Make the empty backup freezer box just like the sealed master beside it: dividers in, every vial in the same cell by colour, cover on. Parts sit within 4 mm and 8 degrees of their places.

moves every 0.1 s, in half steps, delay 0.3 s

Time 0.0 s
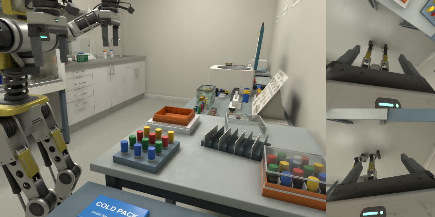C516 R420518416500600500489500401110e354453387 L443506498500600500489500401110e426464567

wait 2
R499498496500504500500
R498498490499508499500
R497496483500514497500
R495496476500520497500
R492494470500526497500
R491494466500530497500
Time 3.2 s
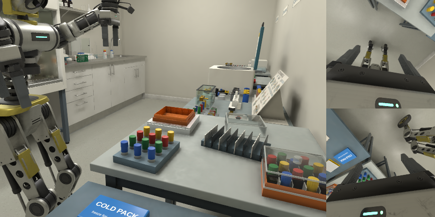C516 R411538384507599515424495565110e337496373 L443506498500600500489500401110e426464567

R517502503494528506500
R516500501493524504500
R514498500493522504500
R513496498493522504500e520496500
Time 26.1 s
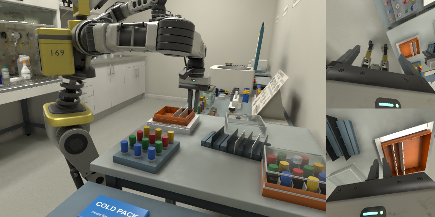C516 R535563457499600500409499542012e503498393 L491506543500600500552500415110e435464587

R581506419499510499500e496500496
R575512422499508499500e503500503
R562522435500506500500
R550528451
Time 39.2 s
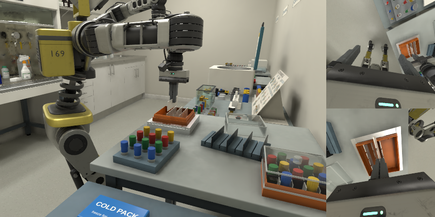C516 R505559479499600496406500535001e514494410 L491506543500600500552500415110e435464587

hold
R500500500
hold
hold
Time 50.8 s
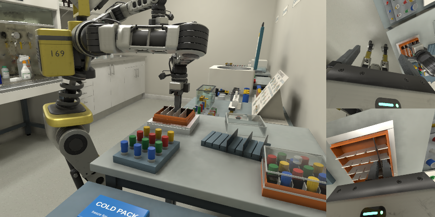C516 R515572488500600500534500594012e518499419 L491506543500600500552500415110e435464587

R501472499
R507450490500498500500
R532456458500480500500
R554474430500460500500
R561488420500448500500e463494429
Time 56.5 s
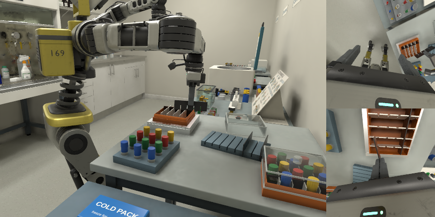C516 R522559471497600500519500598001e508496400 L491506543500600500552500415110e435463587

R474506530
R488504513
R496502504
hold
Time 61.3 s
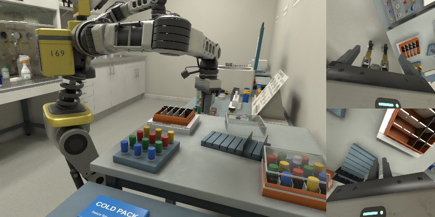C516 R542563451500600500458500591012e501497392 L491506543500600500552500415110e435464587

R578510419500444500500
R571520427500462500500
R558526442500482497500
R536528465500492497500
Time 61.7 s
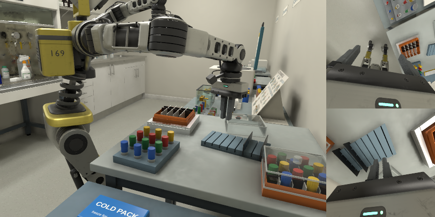C516 R560564432499600500419499559012e501498392 L491506543500600500552500415110e435464587

R517524486
R506514494
hold
hold
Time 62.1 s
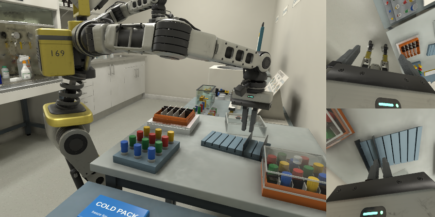C516 R568569423500600500415500552012e504499395 L491506543500600500552500415110e435464587

hold
hold
R501514501
R501528501
R500530500
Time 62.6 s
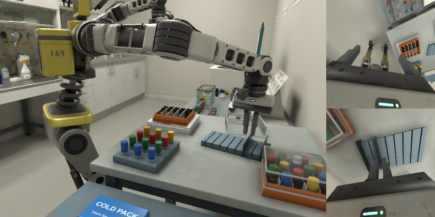C516 R569570423500600500415500552012e504499395 L491506543500600500552500415110e435464587

R500524500e506498506
R499516501
hold
hold
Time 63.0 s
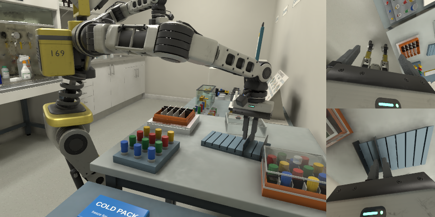C516 R569576423500600500415500552012e505500396 L491506543500600500552500415110e435463587

R501500499500500500488
hold
R500500500
hold
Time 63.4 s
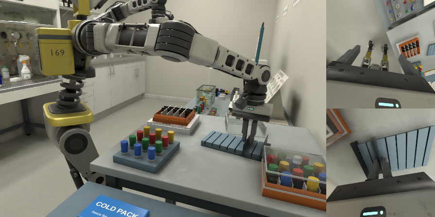C516 R569577423500600500415500552007e505500396 L491506543500600500552500415110e435463587

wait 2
R500472500
R497440503500502500500
R482418516500508500500
R462414533499516501500
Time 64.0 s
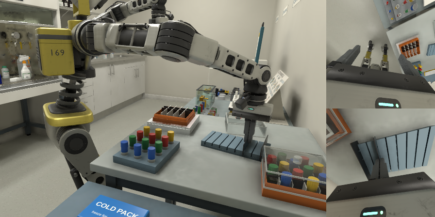C516 R569575423500600500415500552001e505500396 L491506543500600500552500415110e435463587

R437444553499536501500
R421482571499554501500
R418500574499562501500
R422502569500564503500
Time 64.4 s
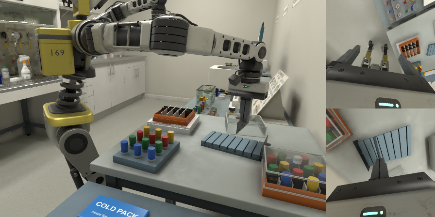C516 R561559430500600500423500564001e501497391 L491506543500600500552500415110e435463587

R425502566500564503500
R426502565500562503500
R426502565500562503500
R426502565500564503500e516490518 Le499500499
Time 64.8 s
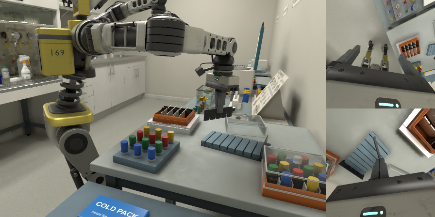C516 R542558448499600499467501594001e500497390 L491506543500600500552500415110e435463587

R422502569501564504500
R417500575503562503500
R419502572501548501500
R428506564500532500500
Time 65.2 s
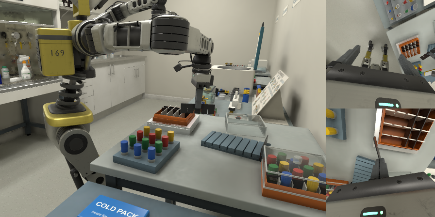C516 R527559461498600500508500600001e503496394 L491506543500600500552500415110e435463587

R447506546501518501500
R471506527
R488504513
R496502504
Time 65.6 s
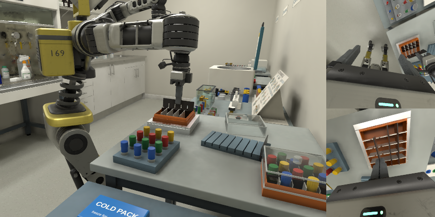C516 R512559475498600501534500594001e510495403 L491506543500600500552500415110e435463586

hold
hold
R500500500
hold
hold
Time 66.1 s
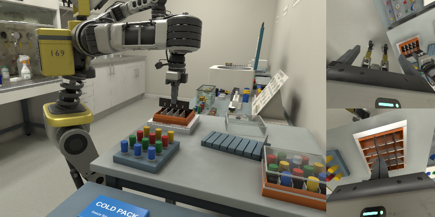C516 R510560476497600502534500594001e511495404 L491506543500600500552500415110e435463587

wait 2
R501504499
R501510499
R503512500
R503512500
R501512499e502494507
R501512499e503496506 Le503508503
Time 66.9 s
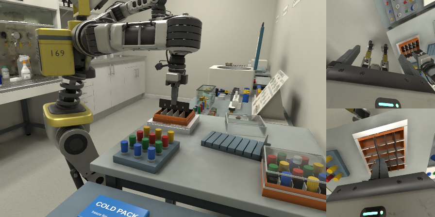C516 R510562476497600502534500594001e511496404 L491506543500600500552500415110e435463587

R503508500500500500500
R504504499
R501502499497500497500
R500506500497500494500
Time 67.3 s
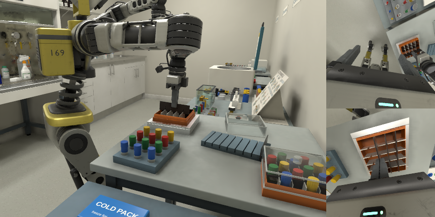C516 R511564476497600501534500594001e511496405 L491506543500600500552500415110e435464587

R499512501499500496500
R497516500500500497500
R497522500
R500524500
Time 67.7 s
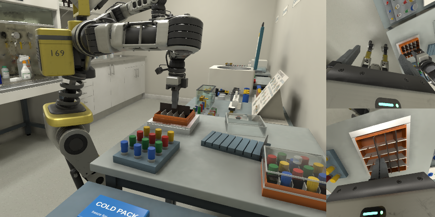C516 R511566476499600500534500594001e512496406 L491506543500600500552500415110e435464587

R500522500
R500518500
R500510500
R500504500
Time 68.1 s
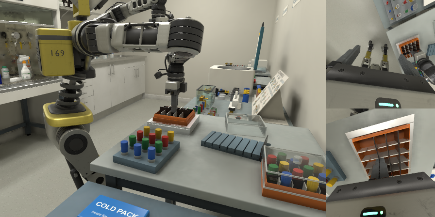C516 R510571476500600500534500594001e512498406 L491506543500600500552500415110e435464587

hold
hold
R500502500500500500511
hold
hold
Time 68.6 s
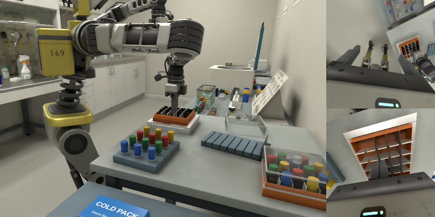C516 R511572476500600500534500594004e512498407 L491506543500600500552500415110e435464587

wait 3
R503472497
R513448490500496500500
R545454462500482500500
R578476436500464500500
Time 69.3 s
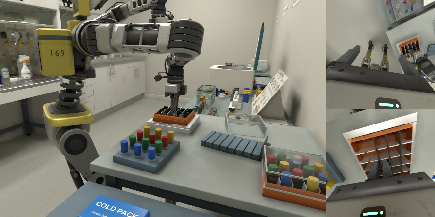C516 R511571476500600500534500594012e512498406 L491506543500600500552500415110e435464587

R592492422499450501500
R593498420500442500500
R591500423500438500500
R586500428499436499500
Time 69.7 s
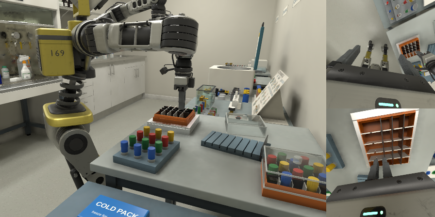C516 R525563464500600500511500599012e505497395 L491506543500600500552500415110e435464587

R584500431499436499500
R582500429499436499500
R585500426500436500500e504494504 Le501500499
R591500426500436500500e513492512
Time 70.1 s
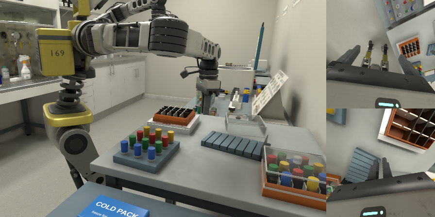C516 R544563447500600500464500593012e500498391 L491506543500600500552500415110e435464587

R596504423500440497500e520496522
R595512422499446499500
R584520431499462499500
R567526445499480499500
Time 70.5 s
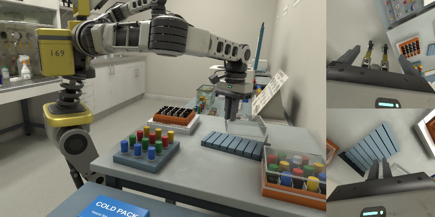C516 R564563430500600500426499567012e503497393 L491506543500600500552500415110e435464587

R542528465
R520526485
R508516497
hold
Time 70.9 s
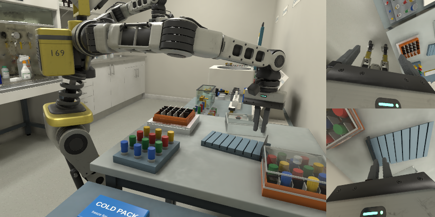C516 R578567418499600500415500553012e510499402 L491506543500600500552500415110e435464587

hold
hold
hold
R499514499
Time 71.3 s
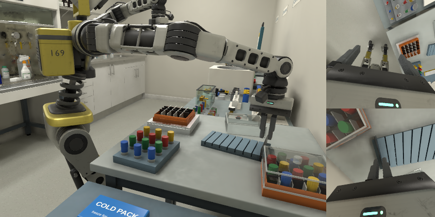C516 R579570417500600499415500552012e510500403 L491506543500600500552500415110e435464587

R499526499
R500530500
R501524501
R500516500
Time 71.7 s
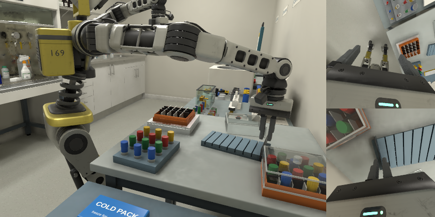C516 R579573416500600499415500552012e511501403 L491506543500600500552500415110e435464587

R500506500
hold
R500500500500498500488
hold
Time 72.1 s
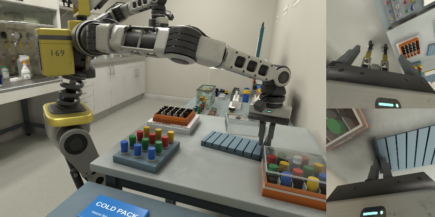C516 R579577416500600499415500552012e511502404 L491506543500600500552500415110e435464587

hold
hold
hold
hold
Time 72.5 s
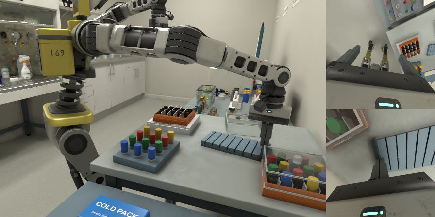C516 R579577416500600499414500552001e511502404 L491506543500600500552500415110e435464587

R500474500
R497448503
R480426515501502499500
R459420528500506500500
R433442547499522501500
R413472564499540501500
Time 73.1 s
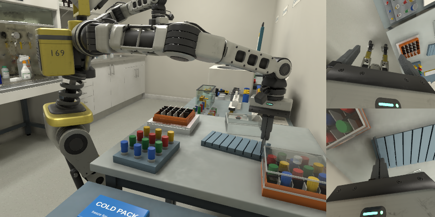C516 R578567418500600500415500552001e509499400 L491506543500600500552500415110e435464587

R408490567500552503500
R411498564500558503500
R416502561500560503500
R420502559500560503500
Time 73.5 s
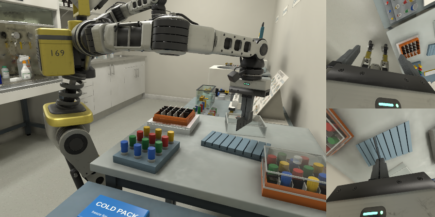C516 R558558432500600499435501576001e501497391 L491506543500600500552500415110e435464587

R420502559500560503500
R419502558500558503500
R419502558501558504500e504492504 Le500502500
R419502561501560504500
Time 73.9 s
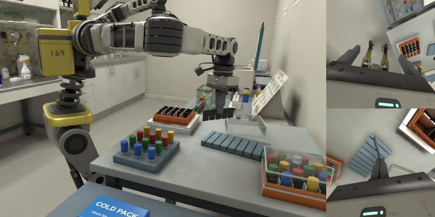C516 R543558444499600499470501595001e498498389 L491506543500600500552500415110e435464587

R412500565500558503500
R408502567500554503500
R416504561501540501500
R430504552501524501500
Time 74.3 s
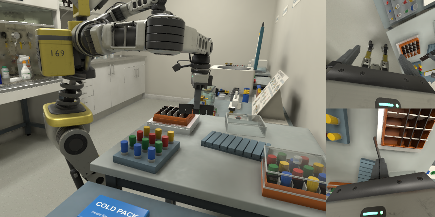C516 R524559458497600500514500599001e500496391 L491506543500600500552500415110e435464587

R451506536
R472506520501504501500
R487504510
R496502504
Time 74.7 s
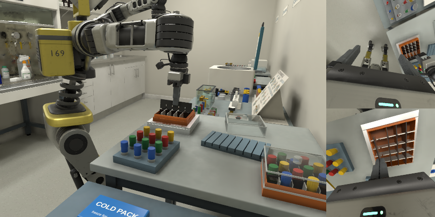C516 R509559469497600501534500594001e506495397 L491506543500600500552500415110e435464587

hold
hold
hold
hold
hold
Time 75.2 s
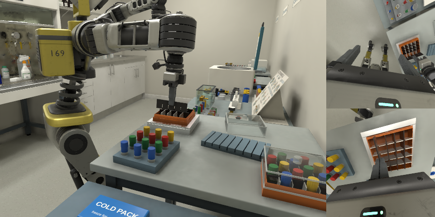C516 R507560470496600502534500594001e507496398 L491506543500600500552500415110e435464587

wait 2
R501504499
R503508497
R504512499
R503512500
R500512500
R500512500
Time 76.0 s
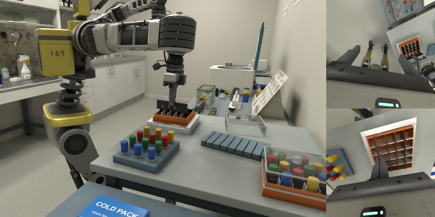C516 R508561470496600502534500594001e507496398 L491506543500600500552500415110e435464587

R501508499
R504504499
R503504500499500499500
R500508500499500496500
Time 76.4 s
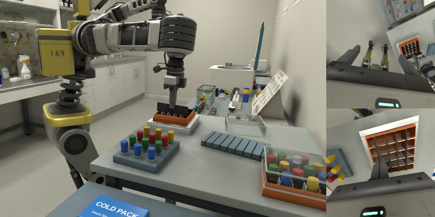C516 R508564470496600502534500594001e507497398 L491506543500600500552500415110e435464587

R497512500499500496500
R497514500499500496500
R499520501
R500524500
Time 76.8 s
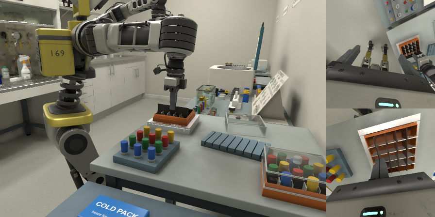C516 R508566470498600501534500594001e507497399 L491506543500600500552500415110e435464587

R500522500e503500508
R500518500
R500510500
R500504500
